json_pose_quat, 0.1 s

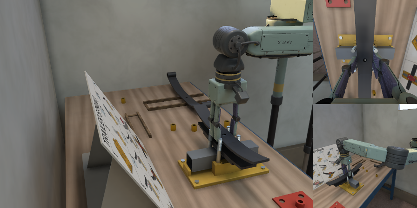R 653 352 123, 0 -1 -100, 100 1 0, 41. Base. Camera 1019 1007 515, -24 -89 -39, -96 27 -3
{"arm": {"position": [0.653, 0.352, 0.123], "rotation": [0.002, 0.705, 0.710, -0.002], "gripper": 0.041}, "base": [0.000, 0.000, 0.000]}

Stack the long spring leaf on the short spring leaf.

{"arm": {"position": [0.653, 0.352, 0.120], "rotation": [0.002, 0.704, 0.710, -0.002], "gripper": 0.031}}
